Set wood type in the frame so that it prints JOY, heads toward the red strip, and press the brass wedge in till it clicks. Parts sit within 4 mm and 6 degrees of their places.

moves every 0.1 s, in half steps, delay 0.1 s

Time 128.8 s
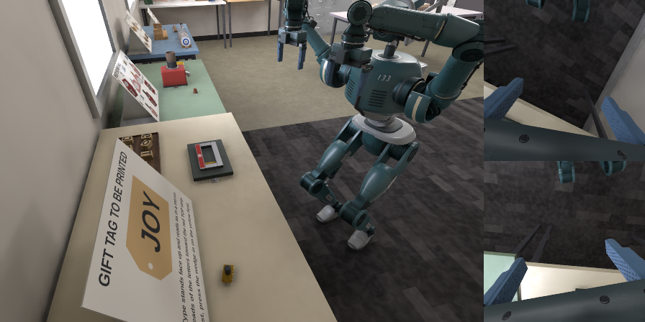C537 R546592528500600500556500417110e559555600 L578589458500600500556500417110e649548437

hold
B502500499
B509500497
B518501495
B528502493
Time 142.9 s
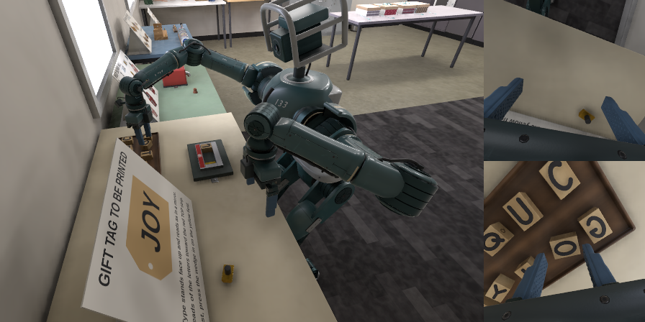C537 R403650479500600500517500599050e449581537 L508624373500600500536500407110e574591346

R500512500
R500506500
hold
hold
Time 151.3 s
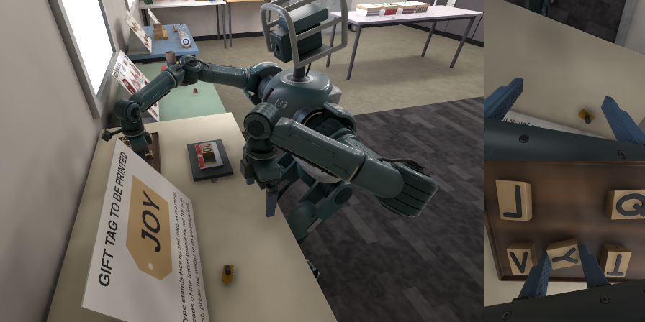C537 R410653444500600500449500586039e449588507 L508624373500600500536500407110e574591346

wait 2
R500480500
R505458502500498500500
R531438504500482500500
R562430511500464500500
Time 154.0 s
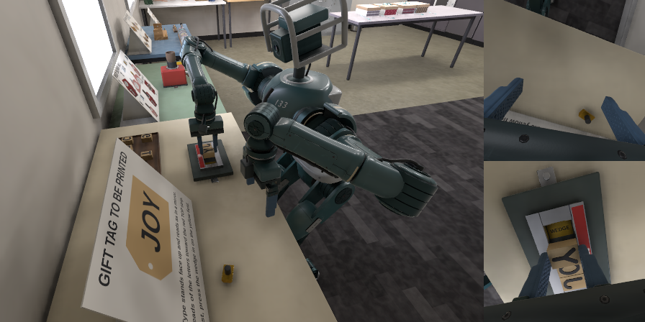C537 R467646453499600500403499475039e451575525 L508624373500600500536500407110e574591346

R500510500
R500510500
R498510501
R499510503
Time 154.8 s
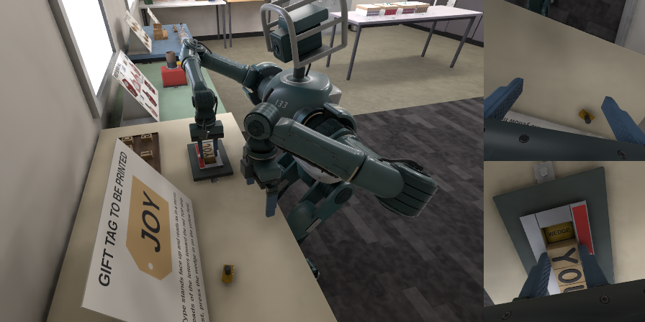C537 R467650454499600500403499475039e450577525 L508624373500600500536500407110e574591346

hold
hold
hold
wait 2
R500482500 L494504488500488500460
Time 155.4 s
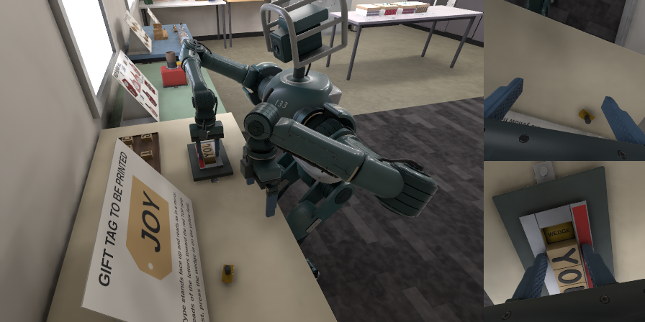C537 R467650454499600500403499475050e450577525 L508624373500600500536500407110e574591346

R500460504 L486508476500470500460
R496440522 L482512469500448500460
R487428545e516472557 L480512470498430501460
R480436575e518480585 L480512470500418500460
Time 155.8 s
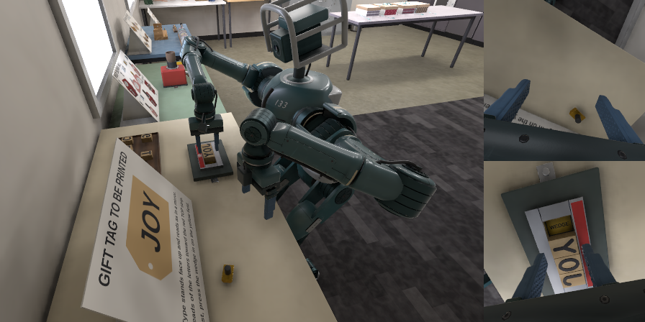C537 R466640457499600500403499475050e452572532 L505627368500600500561500421083e573592345

R476450598e519496607 L479510468501414502460
R472466608e522512614 L479510468501414502466
R471476611e529524615 L481512467500414500500
R470480614e537534612 L481514467500414500500
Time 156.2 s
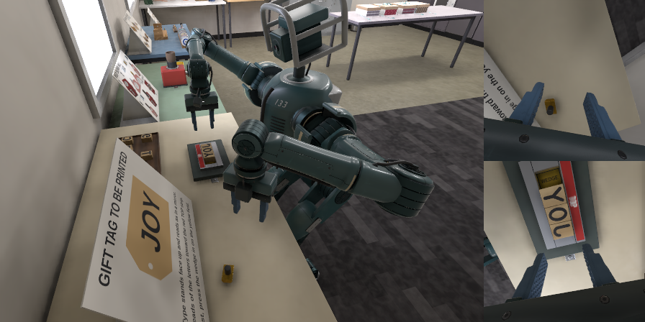C537 R461630478499600499403499475050e458574556 L500629361500600500597500474047e572591345

R470480614e543538606 L479512468500412500500
R473482606e544538590 L479512468500414500500
R476484593 L479512468498414501500e486500498
R482488570 L479514468500414500500
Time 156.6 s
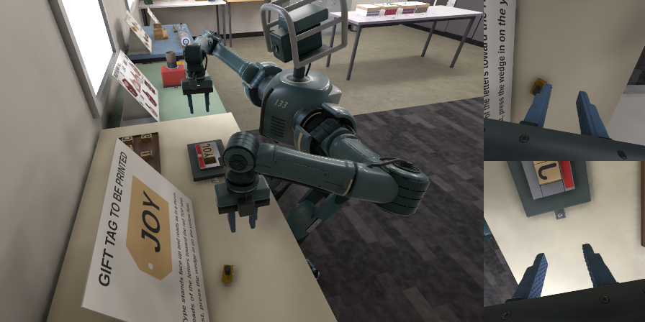C537 R455626501499600499403499475050e467583577 L496632353500600500592500539036e569590345

R487492545502500499500 L482514469500414500500
R493496522 L482516469500414500500
L480518470500414500500
L478524466500418500500
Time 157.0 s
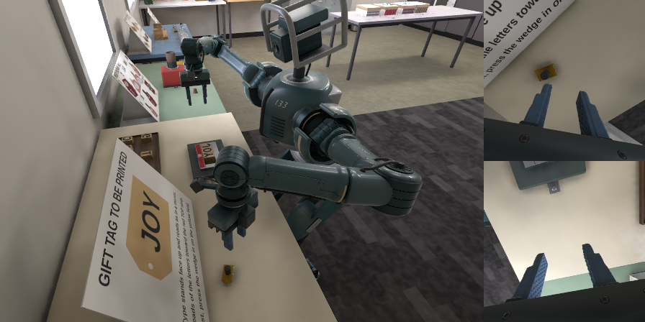C537 R453624510500600499403500475050e470586581 L492635347500600500549500587036e566590345

L477530464500430500500e482512496
L485538474500458500500e486520494
L490540485
L496524493498498501500
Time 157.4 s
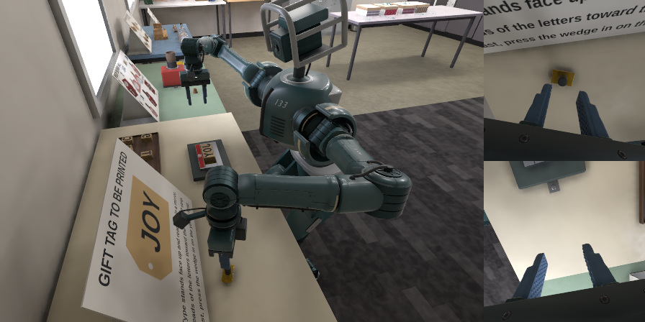C537 R453624510500600500403500475050e470586581 L488643340501600501508499600036e562592344

hold
hold
hold
L501512502
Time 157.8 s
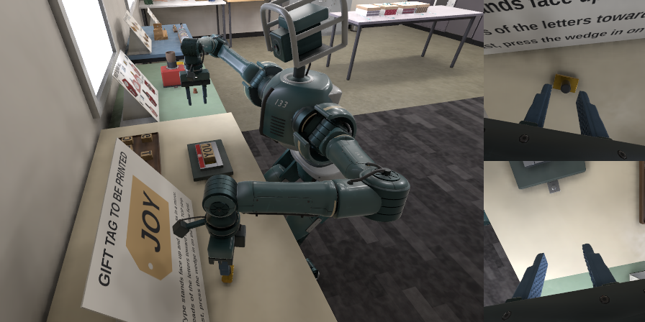C537 R453624510500600500403500475050e470586581 L488645340500600500508500600036e562593344

L502524504
L504534503
L501536502501500502500
L501528502
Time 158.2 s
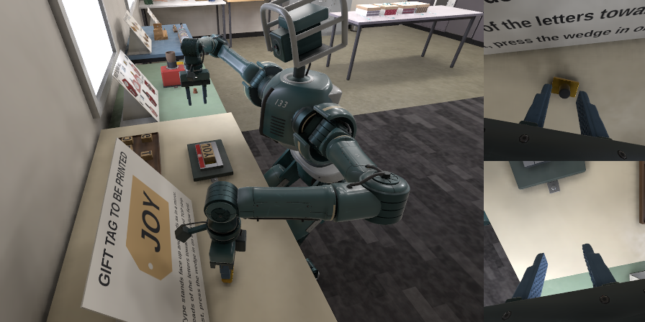C537 R453624510500600500403500475050e470586581 L488651340500600500508500600036e563595344

L500516500e499512498
L500508500e499512498
hold
hold
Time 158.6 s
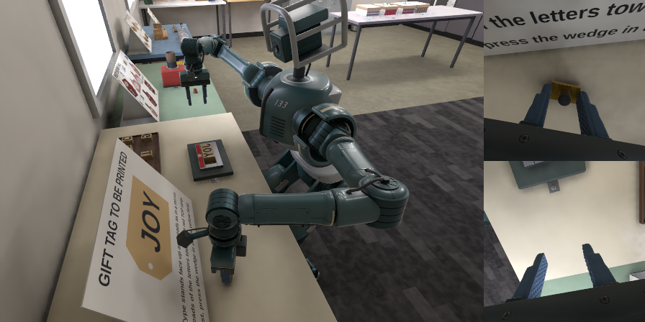C537 R453624510500600500403500475050e470586581 L488654340500600500508500600036e563597343

L500500500500500500472
hold
hold
hold
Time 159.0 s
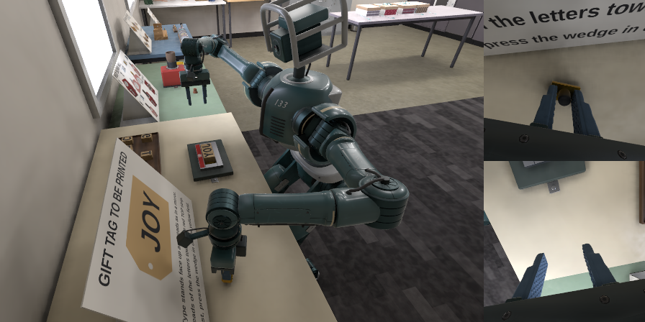C537 R453624510500600500403500475050e470586581 L488654340500600500508500600016e563597343

hold
hold
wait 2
L501478502
L499454507500502500500
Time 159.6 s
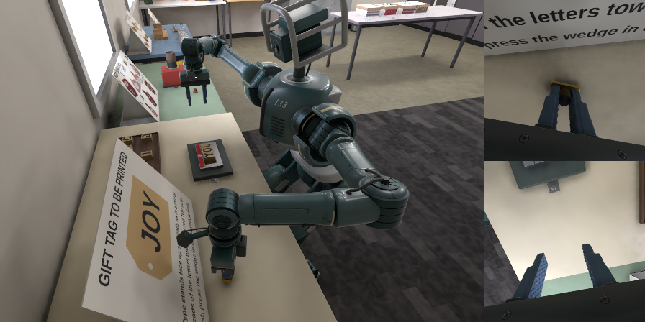C537 R453624510500600500403500475050e470586581 L488652340500600500508500600015e563597343

L493436535500508500500
L488430569500516500500
L483446599500530500500
L480472616500540500500e460466509
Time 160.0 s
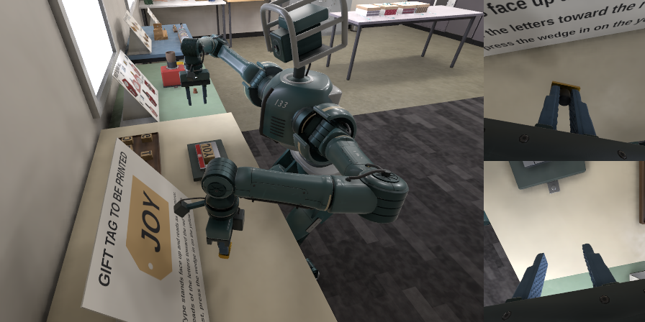C537 R453624510500600500403500475050e470586581 L486639354499600500521500598015e560592344

L477488622499546498500e452464511
L477494626502548499500e443464516
L478496625502548499500
L477494626500548500500
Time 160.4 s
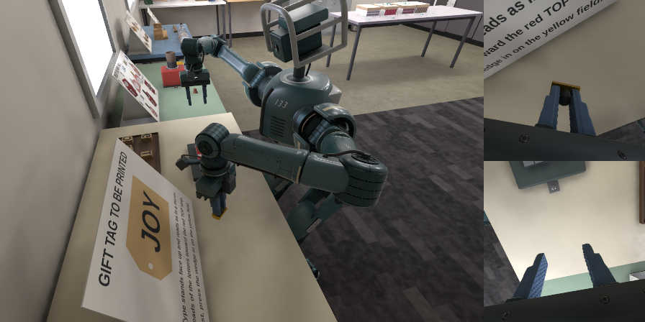C537 R453624510500600500403500475050e470586581 L481636381500600499554500584015e547584348

L476494624502546499500
L477496626502548499500e416466543
L477496626503548501500e414466552
L477494626503548501500e414472560
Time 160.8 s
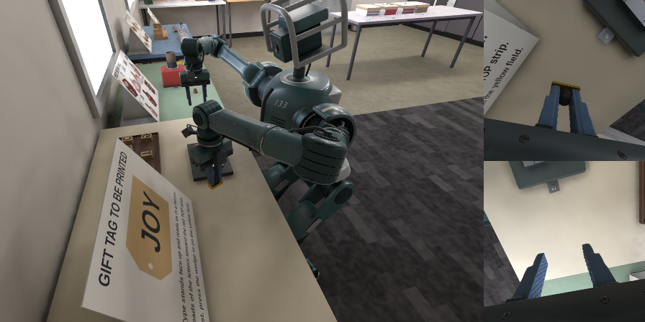C537 R453624510500600500403500475050e470586581 L475635409500600499580500559015e529576357

L476494624502548499500e413478567
L474498621500544500500e415484575
L477510617501536502500e420494577
L479524605503526501500e432502573
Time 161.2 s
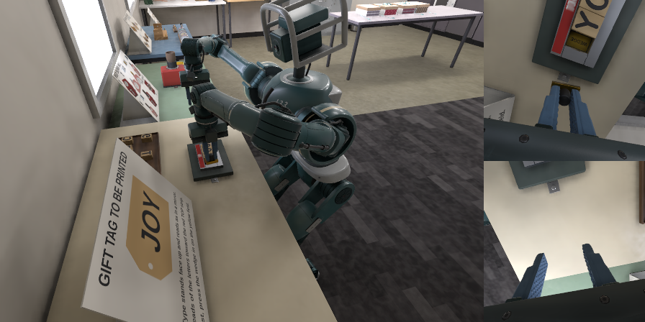C537 R453624510500600500403500475050e470586581 L470635436500600499595500530015e510573373

L485534568503512501500
L492538529
L496524506
hold
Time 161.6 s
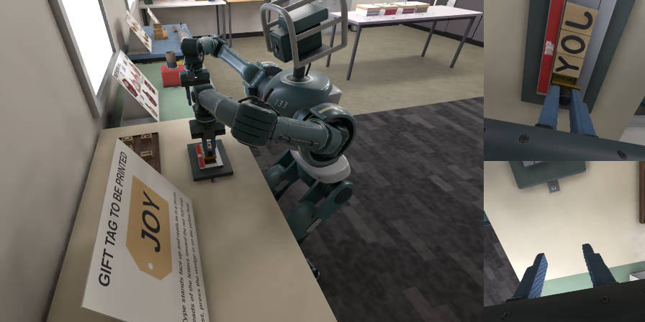C537 R453624510500600500403500475050e470586581 L469642445500600500597500525015e504575380

hold
L500500500
L496504502
L496508505
L496508505
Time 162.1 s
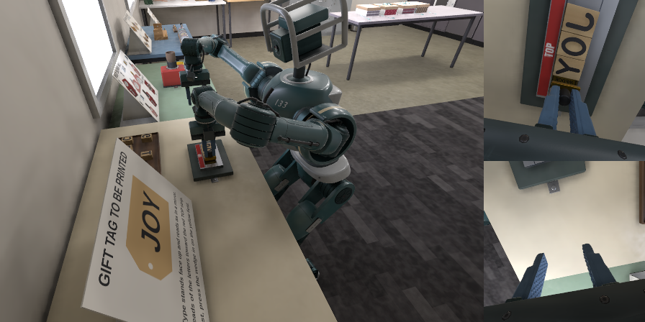C537 R453624510500600500403500475050e470586581 L468643446500600500597500525015e503575381

L499508503
L500510500
L500512500
L500510500
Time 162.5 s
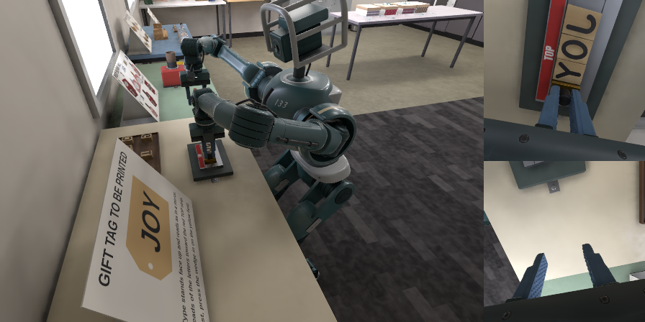C537 R453624510500600500403500475050e470586581 L468645446500600500597500525015e502576381

L500510500
L500510500
L500510500
L500510500
